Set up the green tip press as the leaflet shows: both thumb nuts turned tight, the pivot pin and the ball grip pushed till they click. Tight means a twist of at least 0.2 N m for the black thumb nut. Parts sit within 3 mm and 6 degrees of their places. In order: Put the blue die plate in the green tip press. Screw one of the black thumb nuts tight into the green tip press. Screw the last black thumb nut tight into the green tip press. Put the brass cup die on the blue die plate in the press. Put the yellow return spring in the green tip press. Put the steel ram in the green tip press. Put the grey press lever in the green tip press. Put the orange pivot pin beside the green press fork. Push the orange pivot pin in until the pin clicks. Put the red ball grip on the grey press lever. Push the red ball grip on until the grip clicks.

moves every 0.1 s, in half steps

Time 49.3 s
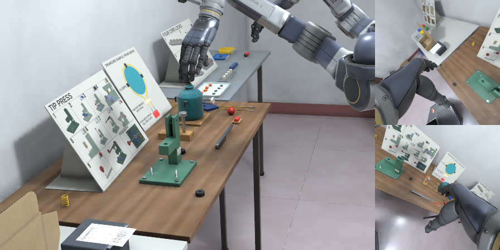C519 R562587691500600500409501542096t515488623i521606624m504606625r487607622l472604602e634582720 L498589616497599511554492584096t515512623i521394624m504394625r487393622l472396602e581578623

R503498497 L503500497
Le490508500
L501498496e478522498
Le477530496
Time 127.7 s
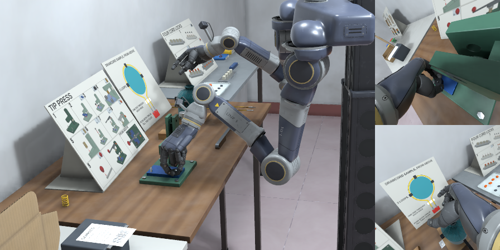C519 R482626768427562473465500594048t515504624i515590625m507544574r490540566l478539559e592642762 L479669631500600500581500558016t515470624i523440624m506437625r490460562l479461556e556663612

Lr500500497l500500498
Lr500500497l500500498
hold
Li499510497r500499497l500499498
L500500497500504500500
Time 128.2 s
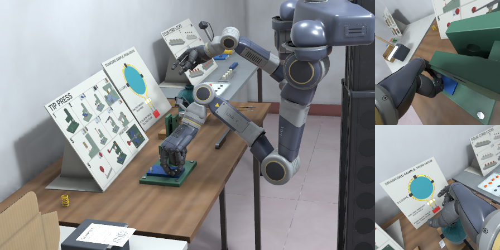C519 R482626768427562473465500594048t515504624i515590625m507544574r490540566l478539559e592642762 L479669631500600500582500558016t515469624i524440624m506437625r490460558l479460553e556663612

L500500497500512500500
L501500496500520500500r499499499l500499499
L500500497500526500500
L500500497500530500500
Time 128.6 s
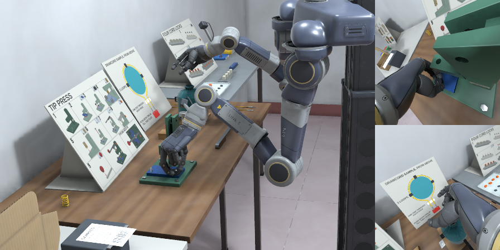C519 R482626767427562473465500594048t515504624i515590625m507544574r490540566l478539559e592642762 L479669631500600500590500544015t518469624i524441624m505438625r490459557l478459552e558663611

L500500497500532503500t500470487r500498499l500499499
L500500497500532503500
L498500499500532500500t496470487m500515493
L498500499500530500500
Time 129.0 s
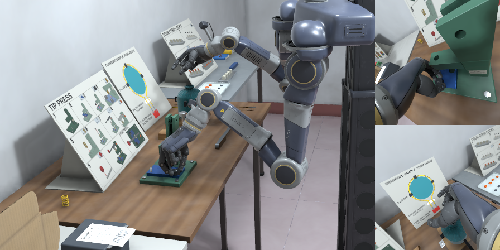C519 R482626767427562473465500594048t515504624i515590625m507544574r490540566l478539559e592642762 L479669630500600500598500522014t522469624i524440624m505439624r490457556l478458551e561664609

L500500500502526501500
L500500500502518501500t492470487i498510496
Lt490471488
L500500500500504500500
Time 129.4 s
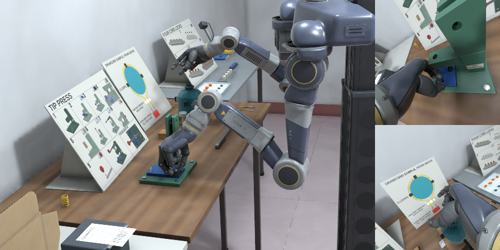C519 R482626767427562473465500594048t515504624i515590625m507544574r490540566l478539559e592642762 L479669630500600500599500512014t523468624i524440624m505439624r490457556l478458551e562664608

Lt489471487
Lt491472488
Lt495487496i499504498m501506497
Lt500501500i500499500m500500501
Lt500502500i500498500m500498500
Lt499503500i500498500m500497500
L500500500t499503500i500497500m500496500
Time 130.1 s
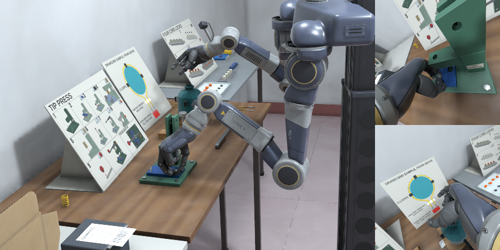C519 R482626767427562473465500594048t515504624i515590625m507544574r490540566l478539559e592642762 L479669630500600500599500512019t523471624i524438624m505437625r490457556l478458551e562664608

Lt497506500i500494501m500493500r500502502l500501502
Lt494506500i500494501m501494500r500503504l500501503
Lt493505501i500495501r500502507l501502505
Lt495501501i500495501m501498501l501501503
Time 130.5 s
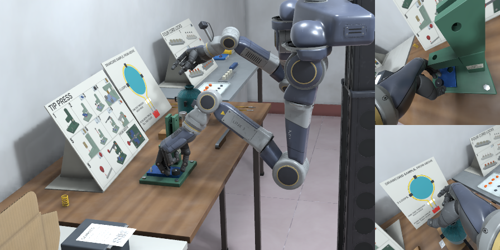C519 R482626767427562473465500594048t515504624i515590625m507544574r490540566l478539559e592642762 L479669631500600500599500511031t518477624i524433625m505431625r490460560l478459554e562664608

Li500495501r500500504l501502504
Lt499499500r500500502
Li500496501r500500502l501501503
Lr500500502l500500502
Lr500500502
Li500497500
Lm501499500
hold
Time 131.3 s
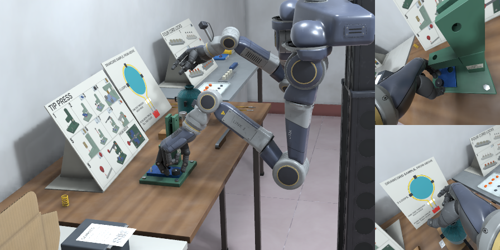C519 R482626767427562473465500594048t515504624i515590625m507544574r490540566l478539559e592642762 L479669631500600500599500511033t516477625i523429626m506430626r490460566l478461559e562664608

L502498491
L504494483
L506488471
L506484461i500502500
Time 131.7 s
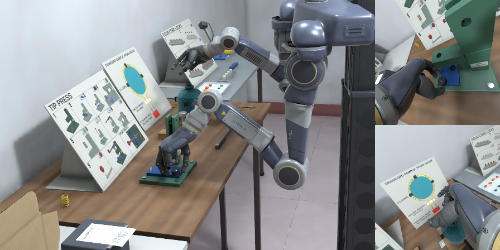C519 R482626767427562473465500594048t515504624i515590625m507544574r490540566l478539559e592642762 L479668628500600500599500511034t516477625i524427626m507429626r490460566l478461559e563664608

L506484461
L505486465
L503490474
L503494484
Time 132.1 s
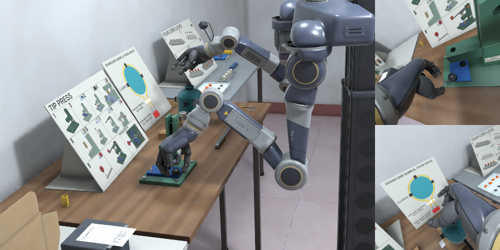C519 R482626767427562473465500594048t515504624i515590625m507544574r490540566l478539559e592642762 L480665620500600500599500511033t516477625i523429626m507429626r490460566l478461559e563664607

L503496490
hold
hold
hold
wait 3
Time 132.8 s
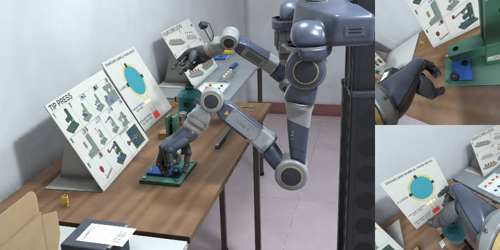C519 R482626767427562473465500594048t515504624i515590625m507544574r490540566l478539559e592642762 L480664619500600500599500511033t516477625i523429626m507429626r490460566l478461559e563664607

L500498500
hold
L501500498
hold
L501496498t499505500i500496500m500496500
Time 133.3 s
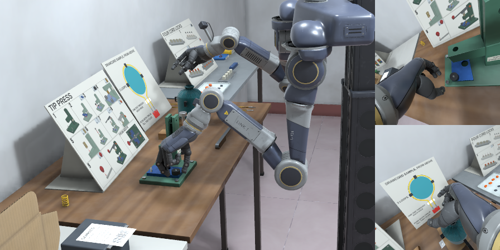C519 R482626767427562473465500594048t515504624i515590625m507544574r490540566l478539559e592642762 L480664619500600500599500511033t516477625i523429626m507429626r490460566l478461559e562664607

L501480498t499511500i500490500m500490500
L509466505
L531474528t500506500
L552494553
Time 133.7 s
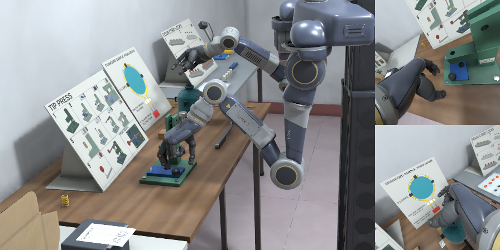C519 R482626767427562473465500594048t515504624i515590625m507544574r490540566l478539559e592642762 L484659624500600500599500511053t515487625i523419626m507419626r490460566l478461559e560664608

L566510568
L568520575500504500500
L560520584500512500500
L547514591500520500500
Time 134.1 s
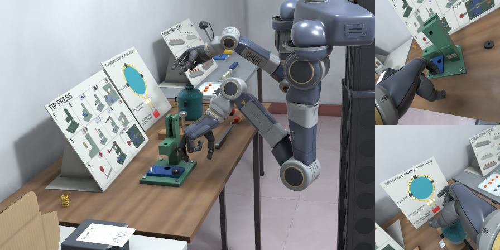C519 R482626767427562473465500594048t515504624i515590625m507544574r490540566l478539559e592642762 L498663641499600500600501505053t515487625i524419626m507419626r490460566l478461559e568665606

L530506590501528498500
L514498587501536498500
L505494579500538500500
L498490574502538501500
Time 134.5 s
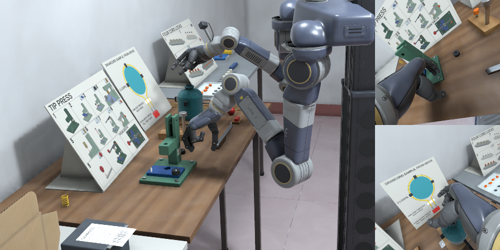C519 R482626768427562473465500594048t515504624i515590625m507544574r490540566l478539559e592642762 L501663658500600499598500483053t515487625i523419626m507419626r490460566l478461559e563664609

L497490573503538500500
L495492571501536498500
L484496570500534500500
L468500564502528501500
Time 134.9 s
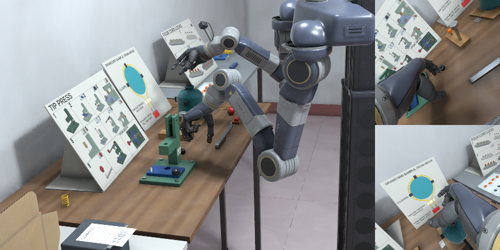C519 R482626768427562473465500594048t515504624i515590625m507544574r490540566l478539559e592642762 L498662677500600499589500454053t515487625i523419626m507419626r490460566l478461559e554662615

L453508547502516501500
L445514529502506501500
L449514518503502500500
L458510510
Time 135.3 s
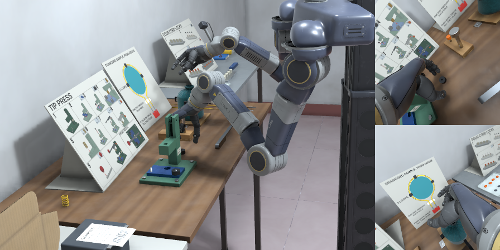C519 R482626767427562473465500594048t515504624i515590625m507544574r490540566l478539559e592642762 L487665683501600500586499449054t515487625i523419626m507419626r490460566l478461559e547659619

L472508505
L483504504
hold
hold
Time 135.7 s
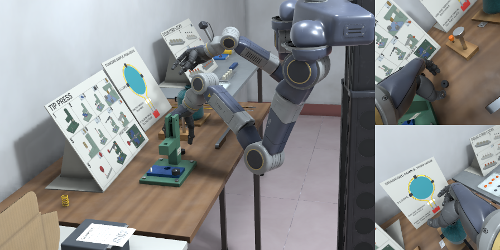C519 R482626768427562473465500594048t515504624i515590625m507544574r490540566l478539559e592642762 L483665685500600500586500449054t515487625i523419626m507419626r490460566l478461559e545658620

hold
hold
L500502497t500497500i500501500m500502500
L500514497t500493500i500505500m500506500
L498526496
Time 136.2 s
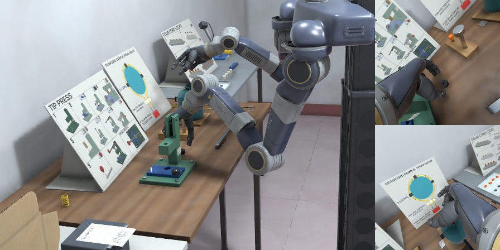C519 R482626768427562473465500594048t515504624i515590625m507544574r490540566l478539559e592642762 L483668685500600500586500449046t515483625i523422626m507422626r490460566l478461559e546659620

L500532497499500502500t500495500i500505500m500506500
L501534496t500496500i500505500m500506500
L503526497t500496500i500505500m500506500
L501518498t500496500i500505500m500506500
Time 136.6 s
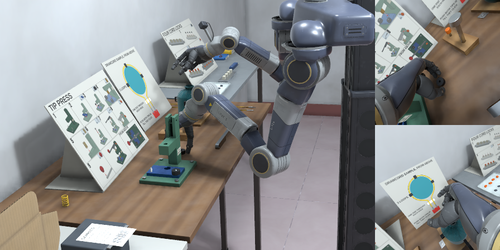C519 R482626767427562473465500594048t515504624i515590625m507544574r490540566l478539559e592642762 L483674684500600500586500449034t515478625i523428626m507430626r490460566l478461559e549660618

Lt500495500i500505500m500506500
Lt500495500i500506500m500506500
Lt500494500i500506500m500506500
Lt500494500i500506500m500506500
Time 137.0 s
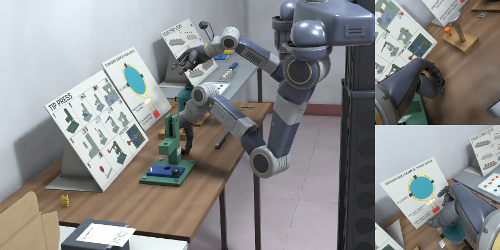C519 R482626767427562473465500594048t515504624i515590625m507544574r490540566l478539559e592642762 L483674684500600500586500449026t515475625i523434626m507436626r490460566l478461559e549660618

Lt500493500i500506500m500506500
Lt500492499i500506500
Lt500497499i500506500m499501499
Lt501490498i500503499m499504498
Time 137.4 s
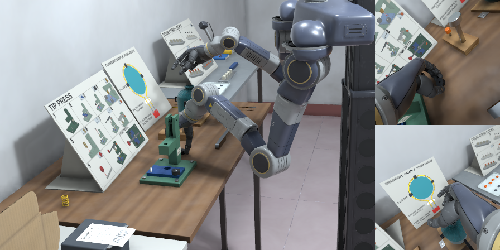C519 R482626767427562473465500594048t515504624i515590625m507544574r490540566l478539559e592642762 L483674684500600500586500449020t515474626i524439626m507439626r490460566l478461559e549660618

L503504497t502482495i499506497m499508496r500500497l501499498
Lt502475492i498508496m500511495
Lt502474492i498509496r500500497l501500497
Lt502476493i498510497r500500497l500500498
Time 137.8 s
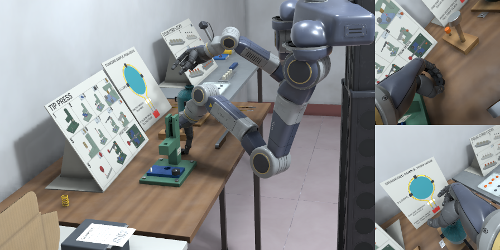C519 R482626767427562473465500594048t515504624i515590625m507544574r490540566l478539559e592642762 L483674684500600500586500449018t515472625i524439625m507440625r490460563l479460557e549660618

L501500498r500500497l500500498
L501490498r500500497l500500498
L501474498r500500497l501499498
L501452498
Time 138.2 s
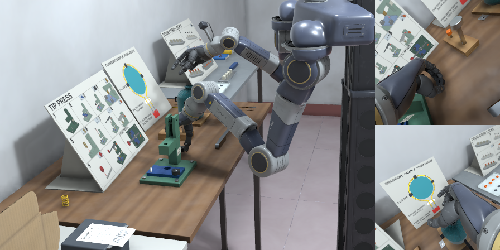C519 R482626768427562473465500594048t515504624i515590625m507544574r490540566l478539559e592642762 L483671684500600499586500449018t515472625i524439626m507440626r490460560l479460554e548660618

L498438496i498511496m499511495r500499497l500499498
L476436485500508500500
L448440475500516500500
L427450466500520500500r500499499l500499498
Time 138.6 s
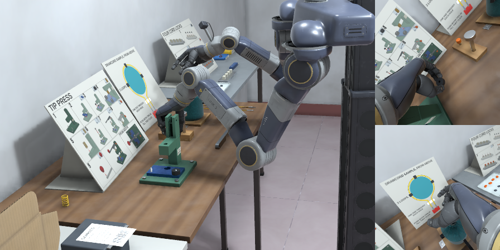C519 R482626768427562473465500594048t515504624i515590625m507544574r490540566l478539559e592642762 L475658681499600499582500442018t515472625i524439625m507440626r490459557l479459552e540655622

L417458460500522500500
L416464448500526500500
L426470436502528501500r499499499
L451484418502530501500
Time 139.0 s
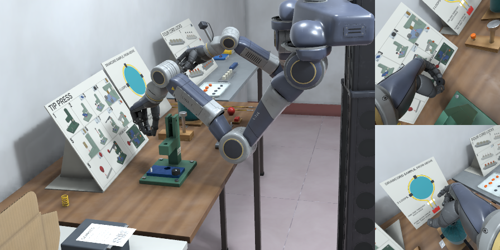C519 R482626768427562473465500594048t515504624i515590625m507544574r490540566l478539559e592642762 L457651669499600500568500427018t515472625i524439625m507440626r490458556l478458551e527648620

L478498404502530501500
L503510399502528501500
L520518397500526500500
L525524401500524500500
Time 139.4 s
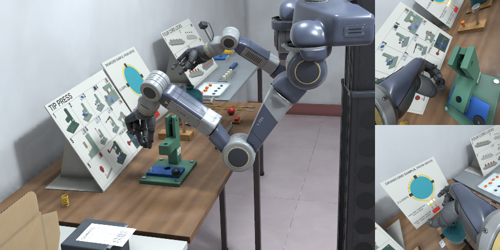C519 R482626767427562473465500594048t515504624i515590625m507544574r490540566l478539559e592642762 L458654647499600500552501414018t515472625i524439625m507440626r490458556l478458551e527650610

L523530410500520500500
L516536443498514499500
L508540475
L504534493
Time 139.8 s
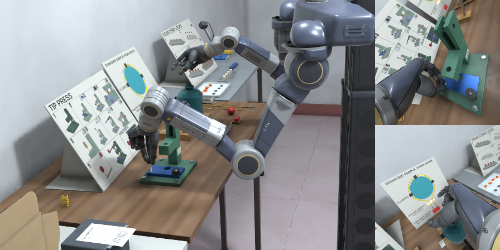C519 R482626767427562473465500594048t515504624i515590625m507544574r490540566l478539559e592642762 L461662636499600500544501410018t515472625i524439625m507440626r490458556l478458551e532653605

L501520498t500477493m499510496
hold
L503502500
hold
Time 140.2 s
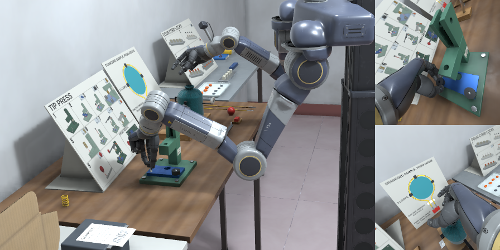C519 R482626767427562473465500594048t515504624i515590625m507544574r490540566l478539559e592642762 L461664636499600500544500410018t514472625i524439625m506440626r490458556l478458551e533654605

L501498498
hold
hold
hold
L500502500
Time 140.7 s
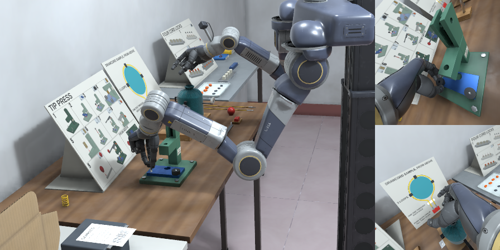C519 R482626767427562473465500594048t515504624i515590625m507544574r490540566l478539559e592642762 L460664636499600500544500410018t514472625i524439625m506440626r490458556l478458551e533654605

L500504500
L500506500
L501508498
L501510498
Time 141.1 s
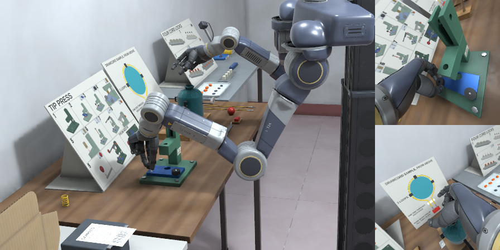C519 R482626767427562473465500594048t515504624i515590625m507544574r490540566l478539559e592642762 L460665637499600500544500410018t514472625i524439625m506440626r490458556l478458551e533654605

L501510498
L501512498t503478493m499511495
L501510498
L501504498
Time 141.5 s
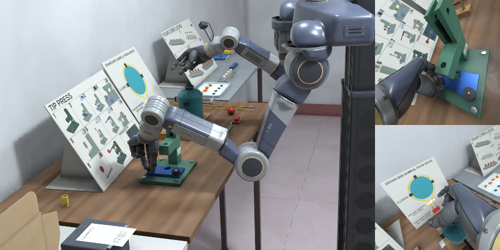C519 R482626767427562473465500594048t515504624i515590625m507544574r490540566l478539559e592642762 L460667637499600500544500410018t515472625i524439625m506440626r490458556l478458551e534655605

L501502498
hold
hold
hold
L501502498500508500500t500488497i499506498m500505498
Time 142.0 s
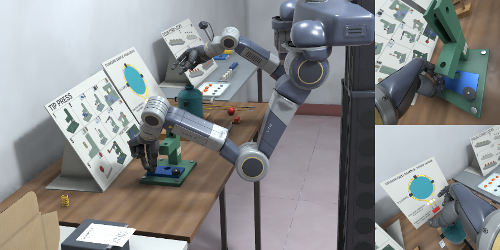C519 R482626767427562473465500594048t515504624i515590625m507544574r490540566l478539559e592642762 L460668637499600500544500410018t515472625i524439625m505441625r490458556l478458551e534655605

L500502497501514498500t500499500i500501500m500501500
L488502493501512498500t500501500i500498500m500498500
L477502484t499502500i500497500m500497500
L479500469t499503500i500497500m500495500
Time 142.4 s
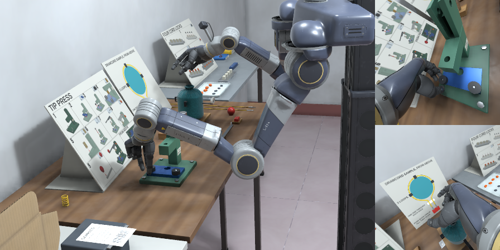C519 R482626768427562473465500594048t515504624i515590625m507544574r490540566l478539559e592642762 L457668635500600500537500407023t515474625i524435626m505438625r490458556l478458551e531653604

L495500462t500507499i500493499m500490500r500501502l500501501
L515498479t500503499i499494499r501503503l501503503
L532498503i499496499m501494500r500502506l500501504
L538498516r500501504l500501503
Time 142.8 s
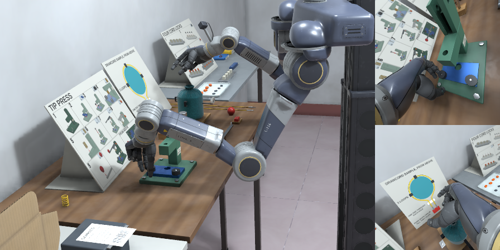C519 R482626767427562473465500594048t515504624i515590625m507544574r490540566l478539559e592642762 L459668632499600501538501408037t515478624i523422626m506429625r490460561l478460554e532653603

L544500519t500499500i501505499r500500503l500499504
L542500512i501508499r500500502l501501504
L540500515i500507499m501505499r500500502l501501504
L512500536i500502500m501509498r500500502
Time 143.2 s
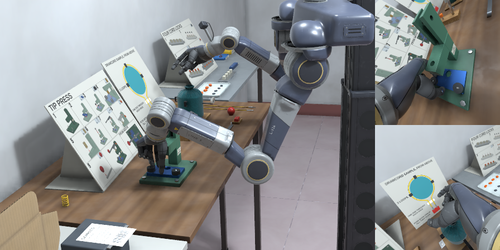C519 R482626767427562473465500594048t515504624i515590625m507544574r490540566l478539559e592642762 L467668636500600500538500407034t515478624i524430625m507428626r490460564l479461559e538657604

L479500553i500500501m500507498r500500502
L470500533m500501500r500500502
L474500497
L473500483t499498500m500498500
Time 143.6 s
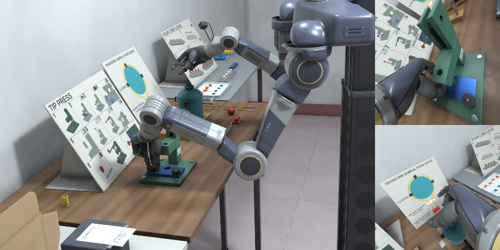C519 R482626767427562473465500594048t515504624i515590625m507544574r490540566l478539559e592642762 L461668641501600500537500407034t521479624i524429626m507430625r490460566l479461559e534654606

L465498479t495498500
L459498484t491496500
L462500489t489492499
L488500467t492489499
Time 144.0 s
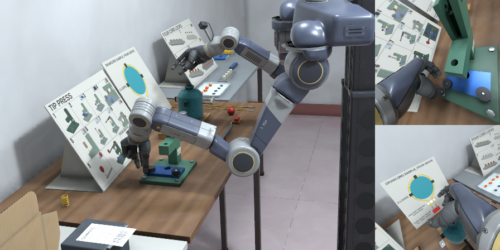C519 R481626767427562473465500594048t515504624i515590625m507544574r490540566l478539559e592642762 L454668638501600500537500407033t514477625i524429626m507429625r490460566l479461559e528651605

L519498440t498497499
L533496460t501500500
L537498497t503502500
L540500515
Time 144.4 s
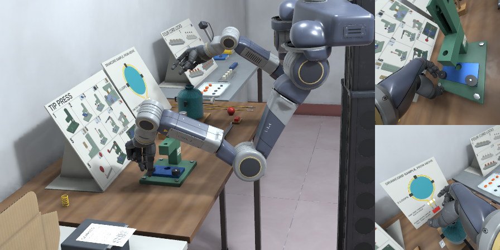C519 R482626767427562473465500594048t515504624i515590625m507544574r490540566l478539559e592642762 L458668631499600501538501408034t514476624i523424626m507429625r490460566l479461559e532653603

L543500517i501507499
L542500512i501509498
L539500512i500507499m500505500
L510502535i500501500m500508499
